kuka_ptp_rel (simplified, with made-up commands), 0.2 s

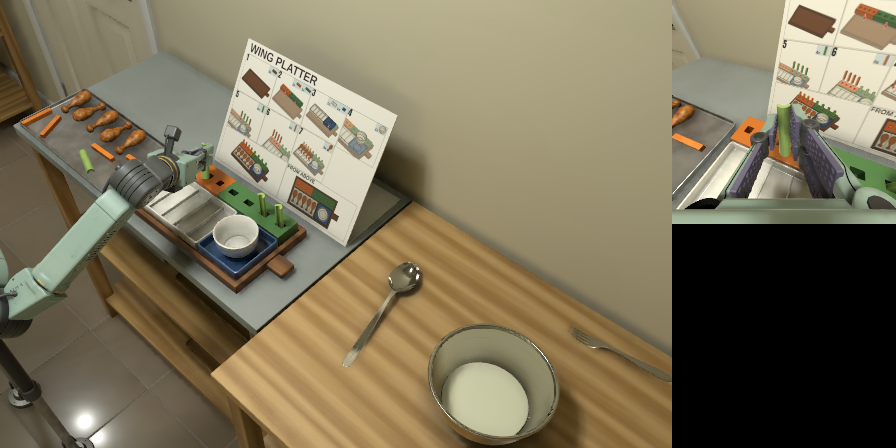R joints 113 66 -61 110 -72 70 -32, 617 -342 129, 82 35 -45, 39 -92 0, 15. Torso joints 603. Base. Camera 28 -1244 1035, 51 45 -74, 66 -75 0

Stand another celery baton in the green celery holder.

PTP_REL {A1 3.89, A2 -6.90, A3 -0.92, A4 3.21, A5 -6.93, A6 -9.85, A7 3.34}
GRIP(9.8)
